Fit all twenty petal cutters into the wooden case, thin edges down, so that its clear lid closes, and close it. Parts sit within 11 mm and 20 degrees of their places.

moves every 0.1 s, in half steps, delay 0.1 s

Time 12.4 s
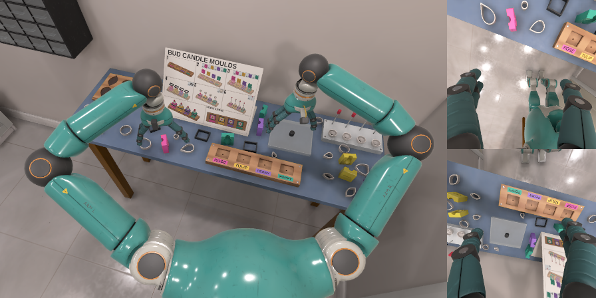C557 R562668382500600500400500499126t500425646i512574647m488574647e620631340 L458675374500600499600500501126t500575645i512426647m488426647e404637326

hold
R500494500e502516516 L500492500e497512510
R500478498e502536536 L500476498e497524526
R500462498e495538545 L500462500502500500500e498524534
R502454500e491516533 L500456500e504516536
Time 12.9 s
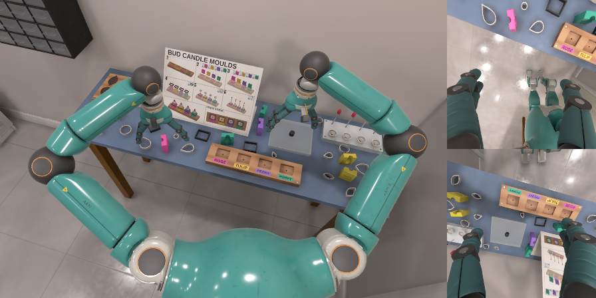C557 R562665381500600500400500499126t500425646i512574647m488574647e620634343 L458672374500600500600500501126t500575645i512426647m488426647e404639329

R500458500e493486513 L500458500e507504527
R500472500e498474500 L500472500498500500500e505490514
R500492502 L500492502
hold
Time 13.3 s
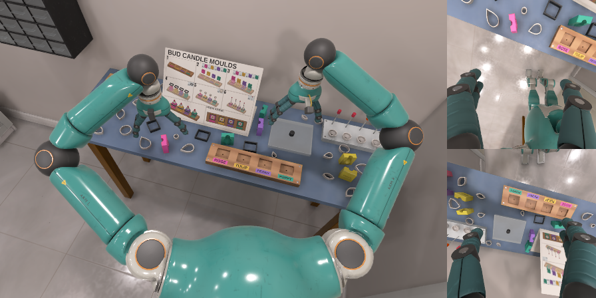C557 R562657381500600500400500499126t500425646i512574647m488574647e618633347 L458664374500600500600500501126t500575645i512426647m488426647e405640334

hold
hold
hold
R509506487e515496488 L493512509500498500500t500496500i500504500m500504500e495498494
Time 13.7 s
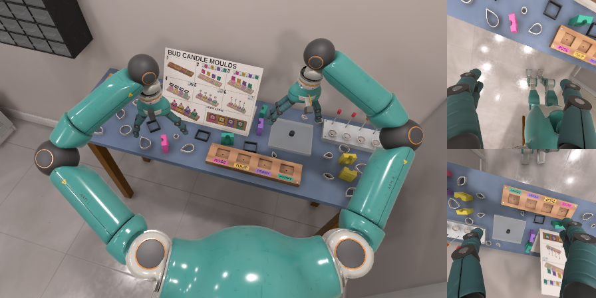C557 R562658382500600500400500499126t500425646i512574647m488574647e618633347 L458665374500600500600500501126t500575645i512426647m488426647e405640335

R519516474e533490472 L484526520500494500500t500488500i500512500m500512500e491496487
R534528456e553486452 L477538529500484500500t500488500i500512500m500512500e488494483
R544536441e565498445 L474548535500474500500t500490500i500511500m500511500e489502487
R549540432e568512443 L473556545500464500500t500493500i500511500m500511500e494514499
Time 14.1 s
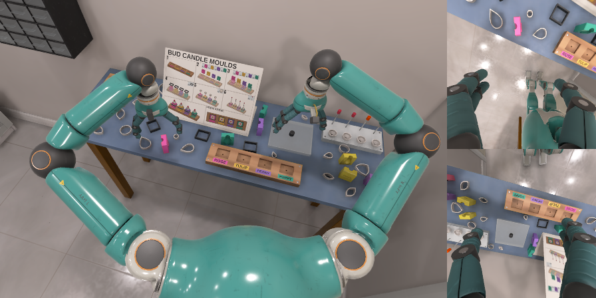C557 R567662375500600500400500499126t500425646i512574647m488574647e625632342 L454671379500600499600500509109t500564646i512438647m488438647e403639332

R553544432 L472566555500456500500t500494500i500511500m500511500e497524508
R553544432 L474570561500450500500t500495500i500511500m500511500e501522512
R551542430 L478572563502450500500t500494500i500511500m500511500
R549540434 L483570564502452500500t500493500i500510500m500510500
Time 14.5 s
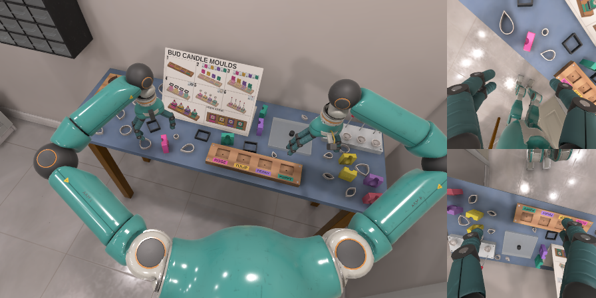C557 R578672360500600500400500499126t500425646i512574647m488574647e639635328 L448685391500600499591500542089t500556646i512450647m488450647e403643334

R544536441 L484566562502458500500t500492500i500504500m500504500
R537532452 L473568553500474500500t500491500i500504500m500504500
R530524463 L460568542500490500500t500491500
R521516472 L449568532t500496499i500507499m500507499
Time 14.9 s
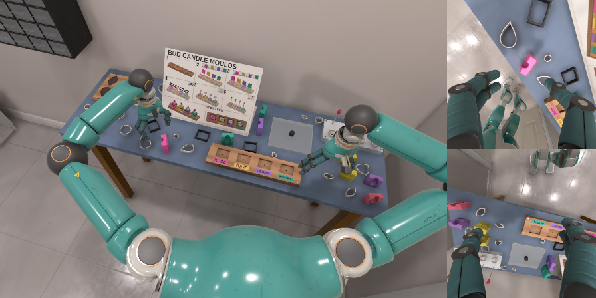C557 R587679348500600500400500499126t500425646i512574647m488574647e649639314 L443700403500600498578501563072t500547646i512457647m488457647e405649339

R512510483 L446564522502500500500t500501500i500501500m500501500
R505506491 L449558513t500498500i500502500m500502500
R502502498 L454552507i500498500m500498500
L464544502
